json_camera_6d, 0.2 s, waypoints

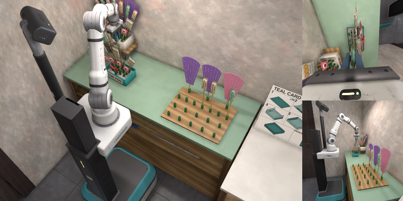R -222 -408 1914, 6 62 78, -60 65 -47, 16. Base. Camera 1566, -5 -62 -78
{"arm": {"position": [-0.222, -0.408, 1.914], "rotation": [0.798, 0.441, -0.411, -0.600, 0.647, -0.470], "gripper": 0.016}, "base": [0.000, 0.000, 0.000]}

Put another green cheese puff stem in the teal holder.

{"arm": {"position": [-0.221, -0.405, 1.918], "rotation": [0.798, 0.441, -0.412, -0.600, 0.647, -0.470], "gripper": 0.010}, "base": [0.000, 0.000, 0.001]}
